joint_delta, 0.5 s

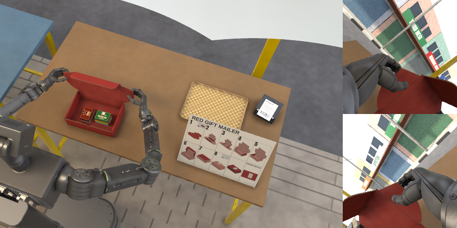R joints 50 46 -76 71 39 36 119, 627 -172 1001, 17 98 14, 98 -18 6, 25, tips 12 21 104, 18 58 105, 3 60 105, -10 59 102, -23 60 92. L joints 23 41 -35 82 0 22 138, 608 182 1003, 29 -95 13, -95 -30 -7, 27, tips 13 -20 104, 18 -59 105, 3 -60 105, -11 -59 102, -23 -61 92. Torso joints 770. Base. Camera -167 -603 2533, 44 12 -89, 33 -94 4

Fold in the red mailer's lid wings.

R501499499498500501501489t500505500i500493500m500492500r499490500l500489500 L501500500499500500500487t500495500i500508500m500509500r500509500l500510500 B500500500
